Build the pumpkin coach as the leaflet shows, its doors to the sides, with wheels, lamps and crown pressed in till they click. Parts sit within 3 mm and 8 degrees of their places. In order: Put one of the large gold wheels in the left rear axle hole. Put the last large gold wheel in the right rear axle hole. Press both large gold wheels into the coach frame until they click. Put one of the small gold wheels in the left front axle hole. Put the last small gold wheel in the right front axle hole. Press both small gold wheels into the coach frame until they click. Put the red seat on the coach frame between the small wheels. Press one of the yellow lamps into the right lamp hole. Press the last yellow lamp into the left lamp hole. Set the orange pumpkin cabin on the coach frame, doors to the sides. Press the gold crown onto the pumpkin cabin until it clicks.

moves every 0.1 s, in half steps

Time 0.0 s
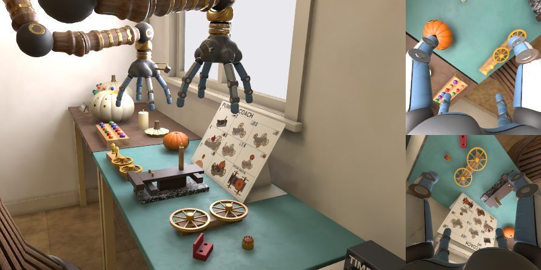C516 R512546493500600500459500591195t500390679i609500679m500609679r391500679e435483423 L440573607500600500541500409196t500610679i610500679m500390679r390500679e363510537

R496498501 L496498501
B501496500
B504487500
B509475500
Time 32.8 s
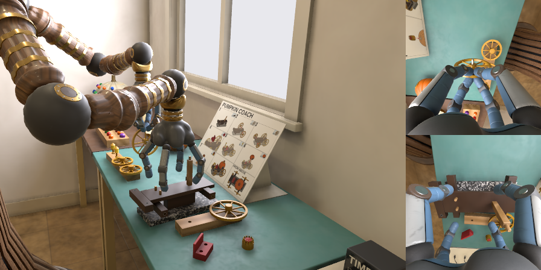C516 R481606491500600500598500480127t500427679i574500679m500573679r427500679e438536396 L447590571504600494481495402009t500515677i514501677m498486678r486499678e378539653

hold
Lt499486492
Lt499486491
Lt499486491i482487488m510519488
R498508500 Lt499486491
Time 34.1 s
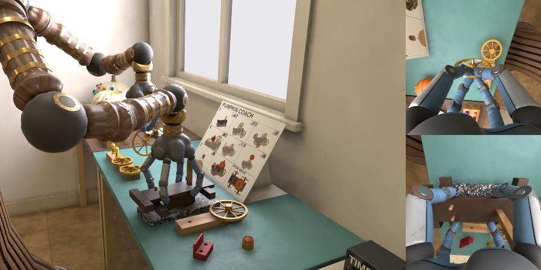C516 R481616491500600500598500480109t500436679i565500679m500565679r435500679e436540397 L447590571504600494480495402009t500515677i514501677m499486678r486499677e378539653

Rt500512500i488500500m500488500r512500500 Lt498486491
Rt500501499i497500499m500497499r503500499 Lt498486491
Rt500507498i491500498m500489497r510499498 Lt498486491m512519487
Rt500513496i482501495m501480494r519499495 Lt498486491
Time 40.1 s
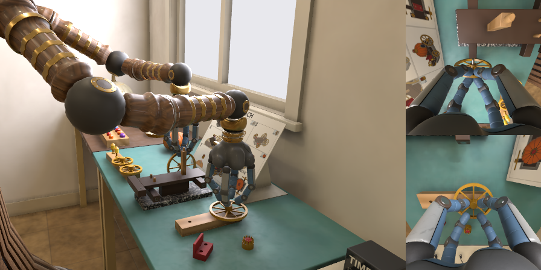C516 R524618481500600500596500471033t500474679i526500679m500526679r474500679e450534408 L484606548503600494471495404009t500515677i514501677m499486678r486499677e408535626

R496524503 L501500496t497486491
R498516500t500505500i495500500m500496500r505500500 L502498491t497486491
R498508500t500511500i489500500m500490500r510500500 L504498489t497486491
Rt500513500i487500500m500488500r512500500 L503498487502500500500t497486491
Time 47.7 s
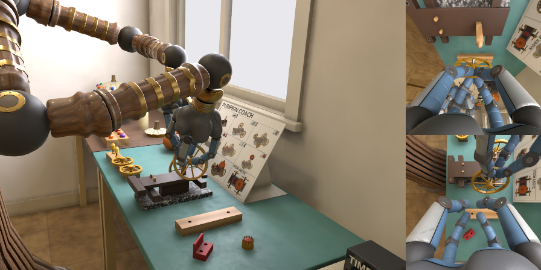C516 R493583475478588541592533478028t500476679i523500678m500524679r476500679e424536385 L492584505519590460534532589008t500514678i513502677m498486678r486498678e425508617

R522486448475500487500e519458482 L548532484536498517500
R522488448475500487500e515460485 L544540487535498513500t499485491i483493489r522509485
R522490450477500486500r499500500e514464487 L538540488531498512500
R520490457479500488500e512470489 L529536490524500509500
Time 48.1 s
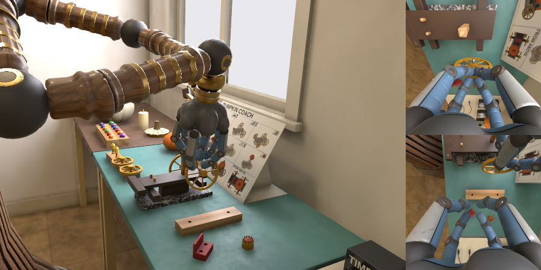C516 R500581460489597522595517472029t500476679i524499678m500524679r476500679e426528381 L504592501505599488530510595008t500514678i513502677m498486678r486498678e434502589

R516490460481500490500e512470491 L521538494520500508500t499485491i483492489m505521486r522510485
R517490462482500492500 L522538496520500506500
R517492462481500490500 L518538496518500507500
R519492461481500490500 L508536498513498503500t499485491i484491489r522511485
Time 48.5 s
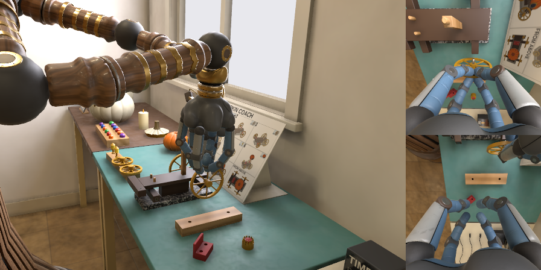C516 R505579451496600508595506471029t500476679i524499678m500524679r475500679e428521378 L509601500497600502530499595008t500514678i513502677m498486678r486498678e433504565

R515492464484500491500 L500532502
R506494480489500494500 L497518505
hold
R498496502 L497498505t499485491i484490490m506521487r522512485
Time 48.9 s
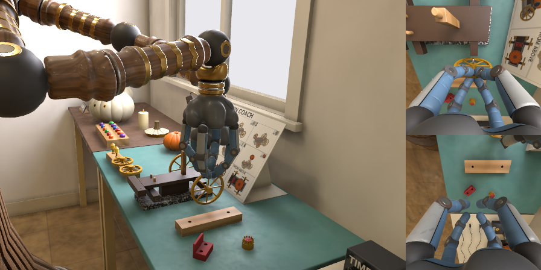C516 R507579445500600500596500470029t500476679i524499678m500524679r475500679e428519377 L510605500497600504529497596008t500514678i513502676m498486678r486498678e432506560

hold
hold
L494498501t499485491i484489490r522513485
R496498501 L495498505500500498500t499485491
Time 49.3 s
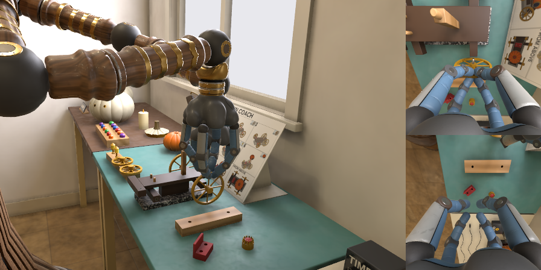C516 R507579445500600500596500470029t500476679i524499678m500524679r475500679e429518377 L510606500497600504529497596008t500514678i513502676m498486678r486499678e432507560

L496500509498498498500t499485491
L494502511498498498500t499485491
L492502512500498498500t499485491i484489490m507521487
L493500514t498485491
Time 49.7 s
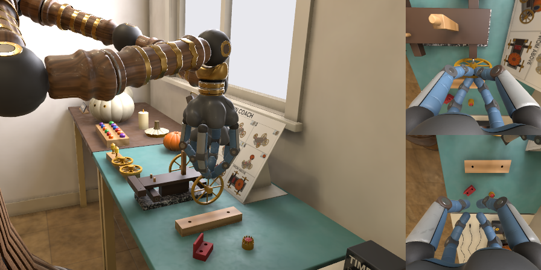C516 R507579445500600500596500470029t500476679i524499678m500524679r475500679e429519377 L509607502499600504528497596008t500514678i513502677m498486678r486499678e433507565

L491498514t498485491
L489498515t498485491i484488490
L489500517t498484491
L491502514t498484491
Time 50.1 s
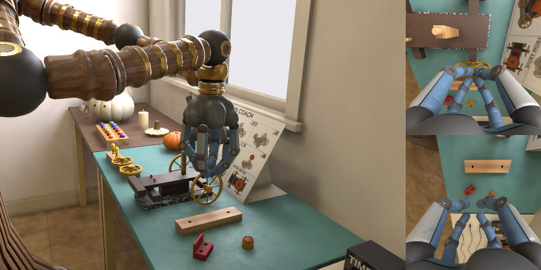C516 R507579445500600500596500470029t500476679i524499678m500524679r475500679e429519377 L508606504499600503528497596009t500514678i513501677m498486678r486499678e433507570

Lt498484491m508521487
L493504508t498484490
Lt498484490
Lt498484490
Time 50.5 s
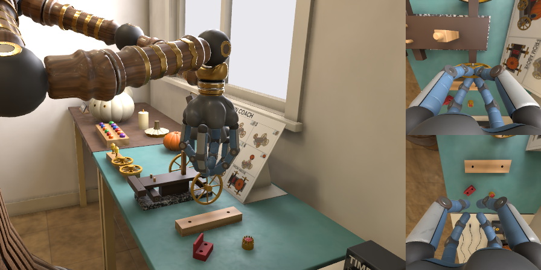C516 R507579445500600500596500470029t500476679i524499678m500524679r475500679e429519377 L508606505499600503528497596009t500514679i514502677m498486678r486499678e433507571

L495504503t498484490
L500504498t498484490i483487489m509521487
L502502491t498484490r521513486
L503500487t498484490
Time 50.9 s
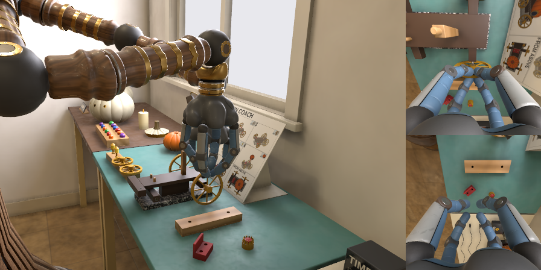C516 R507579445500600500596500470029t500476679i524499678m500524679r475500679e429519378 L509606503499600503527497596009t500514679i514501677m498486678r486499678e433508568

L503496483t498484490
L501480484500500500500t498484490
L500472488t498484490
L497492495t498484490m509521486
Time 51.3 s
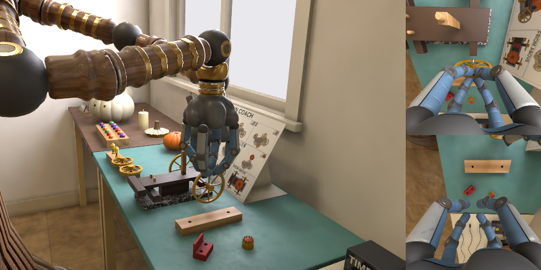C516 R507579445500600500596500470029t500476679i524499678m500524679r475500679e429519378 L510604500498600503527497596008t500514678i514501677m498486678r486499678e433506564

L496516499t498484490
Lt498484490m510521486
L496502501t498484490
Lt498484490
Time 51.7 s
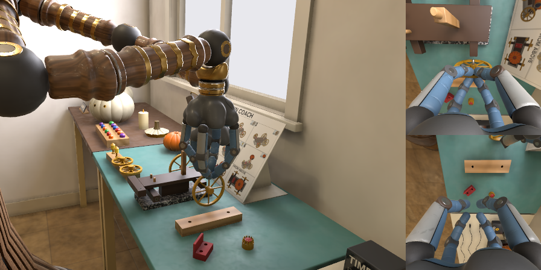C516 R507579445500600500596500470029t500476679i524499678m500524679r475500679e429519377 L510606500498600503527497596008t500514678i514501677m499486678r486499678e432508562

Lt498484490
L496498503t498484490
Lt498484490
L495498503502500502500t498484490
L495498505505500503500t498484490
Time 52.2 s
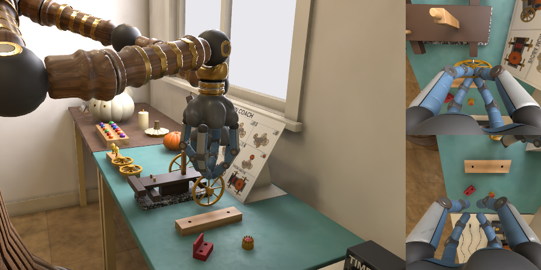C516 R507579445500600500596500470029t500476679i524499678m500524679r475500679e429519377 L510606500498600504527497596008t500514678i514501677m499486678r486499678e432508561

L495496505507500503500t498484490m511521487
L492496510507500503500t498484489
L490498512t498483489
L489498515502502502500t498484490
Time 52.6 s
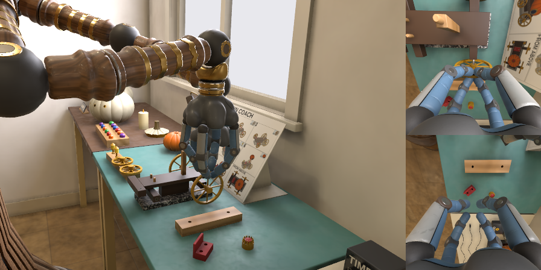C516 R507579445500600500596500470029t500476679i524499678m500524679r475500679e429519377 L509606502496600508528494596009t500514678i514501677m499486678r486498678e432508559

L487498517t498484490m511521486e501496504
L489498517t498484490
L492496512t497484490
L493498506t497484490
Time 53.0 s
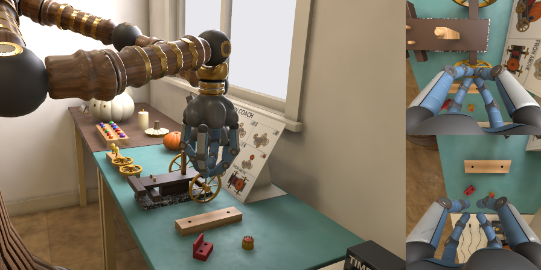C516 R507579445500600500596500470029t500476679i524499678m500524679r475500679e429519377 L507607505495600509528493596009t500514678i514501677m499486678r486498678e432507563

Lt497484490
Lt497484490
Lt497484490
Lt497484490
Lt497484491i483490490m509521487r521511487
R497504507504500501500t500506500i495501500m500495500r506500500 L496498503t499492496i492496496m504510495r510504495
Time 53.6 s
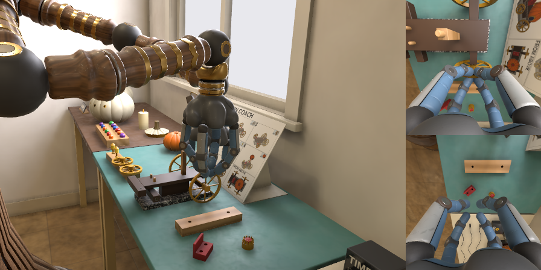C516 R507579445500600500596500470029t500476679i524499678m500524679r475500679e429519377 L507607505495600509528493596009t500514678i514501677m499486678r486498678e432507563

R499514516509500504500t500511500i489501500m500489500r512500500 L496496503t500500499i500499500m501500500r500501500
R503530534516500509500t500502499i497500499m500497499r504500498e512524520 Lt500501500i501500500m500499500r499500500
R507548554528500515500t500507496i488500494m500488494r512500494e515542532 Lt500501499i502499499m501499499r499501499
R510566569537500519500t500504500i497500500m500496500r504500500e514562546 Lt500502499i502499499m501498499r498501499
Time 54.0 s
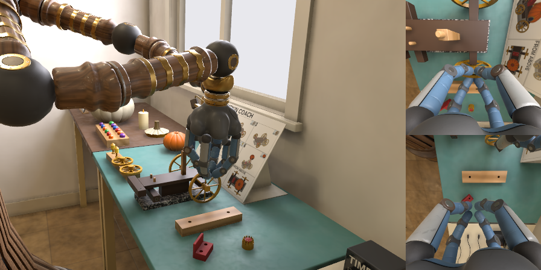C516 R508586453493599513595511471013t500483677i516500677m500516677r484500677e430525381 L507606505495600509528493596013t500516679i515503677m498484679r484497678e433507563

R513578583543500522500t500502502i499500502m500499502r501500502e516572558 Lt500503500i504499500m501497500r497501500
R512584589546500523500t500501502i501500503m500500503r500500503e518574568 L495482503500496498500t500508500i509498501m502491500r492502500
R512588589548500523500t500503498i496500498m500495498r505500498e522574577 L494460509498490498500t500508501i510498502m502491501r492502501
R512584587547500521500t500510494i486500492m500485492r515500492e525566583 L495450524491474498500t500505501i506499502m501494501r495502501
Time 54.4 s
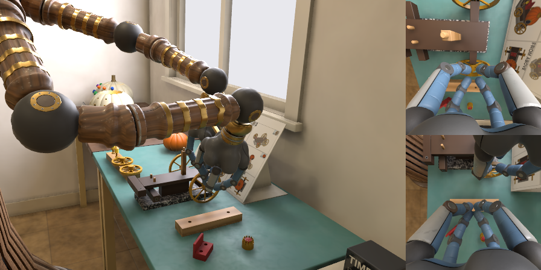C516 R511604473475586545591537480007t500487678i514500678m500513679r487500679e434540396 L507602506496600508525493597027t500524678i523501678m500477678r478499678e434505567

R510582586543500522500t500500501i499500500m500499500r500501500e531556588 L490456539485452495500i502499501
R507572582539502519500r498500501e534544587 L488460551482438493500t500495500i496499500m500505500r504500500
R499556576530502514500t500499501 L487462556480434494500t500489500i490500500m500511500r510500500
R493536555518502507500 L485466556479432496500t500489500i488500500m500511500r511500500e482506610
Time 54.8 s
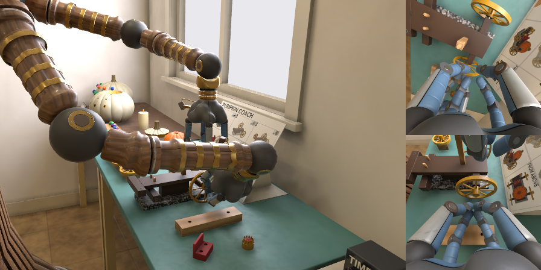C516 R513619492463564567583555493006t500487679i513500679m500513679r487500679e441550414 L506594515501600495483505598022t500520679i522500679m500479679r479500679e433503593

R493516524509502502500 L478476554477430499500t500496498i494500497m500506497r506500497e473514606
R496500503 L475486554476430501500t500498499i498500499m500502499r502500499e462528604
R498496498500500498500 L471498555474432503500t500498499i498500499m500503499r502500499e453538600
L465508558473434506500t500492497i490500496m500511496r510500496e446548595
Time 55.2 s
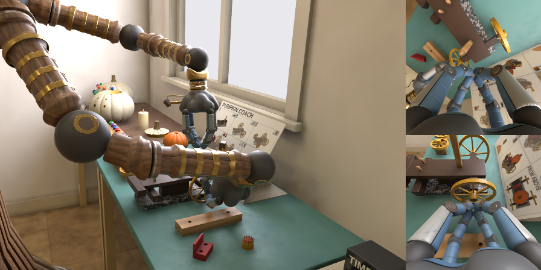C516 R512621495463561570583556495006t500487679i513500679m500513679r487500679e441552416 L501591526509597479435521573009t500514678i515500678m500486678r485500678e425508618

L464512561473434508500t500487493i481500489m500519489r519500489e437554589
L461516559471434510500t500501502i502500502m500499502r498500502e429562580
L461516557470436512500t500502501i502500501m500499501r498500501e423564573
R496498501 L460518555469438517500t500499500i499500500m500502500r501500500e417568564
